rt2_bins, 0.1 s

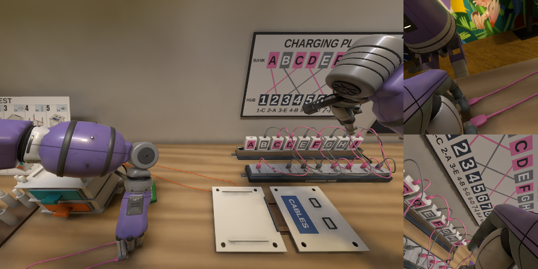R 536 -387 251, -8 -60 -79, 96 -26 10, 14, tips 15 27 124, 15 67 125, 7 44 74, -10 41 66. L 369 193 9, -6 25 -97, 97 24 0, 12, tips 17 -28 106, 18 -66 107, 7 -43 74, -10 -40 66. Base. Head 0 33. Camera 200 0 440, 84 0 -54, 0 -100 0

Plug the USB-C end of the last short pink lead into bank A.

0 128 128 128 128 128 128 218 128 128 128 128 128 128 128 128 128 128 128 128 128 128 126 128 128 128 223 128 128 128 128 128 128 128 128 128 128 128 128 128 128 128 128 128
